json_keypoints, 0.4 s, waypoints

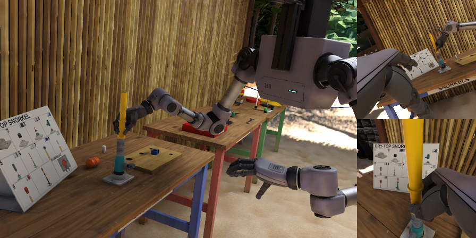R 560 -366 213, 47 40 -79, 71 -70 6, 13, tips 17 35 123, 22 62 125, 5 64 124, -12 43 55, -28 40 51. L 392 181 202, 17 -64 -75, -52 59 -63, 96, tips 15 12 123, 26 -105 124, 5 -106 125, -16 -106 122, -40 -102 103. Base. Camera 1113 832 587, -55 -80 -22, -83 54 11
{"right": {"points": [504.0, -414.1, 307.1, 548.8, -354.4, 211.7, 571.9, -377.5, 213.7], "thumb": [16.9, 35.2, 123.0], "index": [21.8, 61.9, 124.8], "middle": [5.0, 63.9, 124.1], "ring": [-11.8, 42.9, 55.5], "little": [-27.7, 40.0, 50.7]}, "left": {"points": [370.8, 257.7, 291.7, 361.8, 214.6, 165.9, 421.6, 146.6, 238.5], "thumb": [15.0, 12.0, 123.1], "index": [25.9, -105.4, 124.4], "middle": [5.0, -106.2, 125.3], "ring": [-16.1, -106.4, 121.7], "little": [-39.7, -102.0, 103.2]}, "base": [0.0, 0.0, 0.000]}

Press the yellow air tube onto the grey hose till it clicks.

{"right": {"points": [503.1, -413.6, 301.5, 550.8, -357.4, 206.4, 565.0, -371.5, 207.2], "thumb": [20.9, 71.2, 103.1], "index": [19.8, 42.0, 116.8], "middle": [5.0, 43.0, 115.1], "ring": [-11.6, 42.5, 55.8], "little": [-27.7, 40.1, 50.2]}, "left": {"points": [368.7, 259.0, 291.9, 359.6, 216.0, 166.1, 419.4, 148.0, 238.5]}, "base": [-0.1, 0.0, 0.000]}
